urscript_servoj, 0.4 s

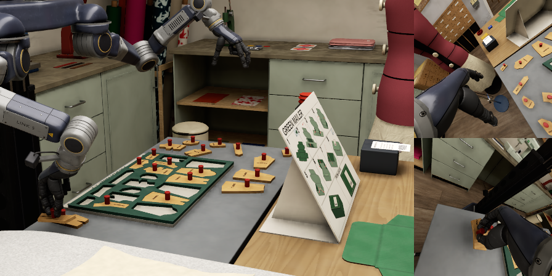R joints 72 87 -112 89 112 -96 -140, 307 -360 61, 0 0 -100, -91 42 0, 7, tips 15 36 124, 24 59 126, 6 57 125, -10 41 63, -21 39 57. L joints 80 76 -47 84 72 -93 -8, 458 501 289, 0 0 -100, -100 0 0, 96, tips 15 12 123, 23 -106 124, 6 -106 125, -10 -40 66, -21 -39 60. Torso joints 548. Base. Camera 1099 -1389 612, -35 89 -29, 93 36 -1
servoj([1.2501, 1.5208, -1.9580, 1.5535, 1.9487, -1.6739, -2.4485]) # right
rq_move(235) # right
set_thumb([0.015, 0.036, 0.124]) # right
set_index([0.024, 0.059, 0.126]) # right
set_middle([0.006, 0.057, 0.125]) # right
set_ring([-0.010, 0.041, 0.063]) # right
set_little([-0.021, 0.039, 0.057]) # right
servoj([1.3956, 1.3206, -0.8215, 1.4728, 1.2603, -1.6170, -0.1315]) # left
rq_move(0) # left
set_thumb([0.015, 0.012, 0.123]) # left
set_index([0.023, -0.106, 0.124]) # left
set_middle([0.006, -0.106, 0.125]) # left
set_ring([-0.010, -0.040, 0.066]) # left
set_little([-0.021, -0.039, 0.060]) # left
set_torso([0.548])
set_base([0.000, 0.000, 0.0000])

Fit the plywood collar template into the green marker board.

servoj([1.3797, 1.4853, -1.9071, 1.7997, 2.0651, -1.3594, -1.8054]) # right
rq_move(245) # right
set_thumb([0.015, 0.039, 0.123]) # right
set_index([0.023, 0.057, 0.125]) # right
set_middle([0.006, 0.056, 0.125]) # right
servoj([1.3961, 1.3184, -0.8225, 1.4736, 1.2593, -1.6158, -0.1321]) # left
set_little([-0.021, -0.040, 0.061]) # left
set_torso([0.549])
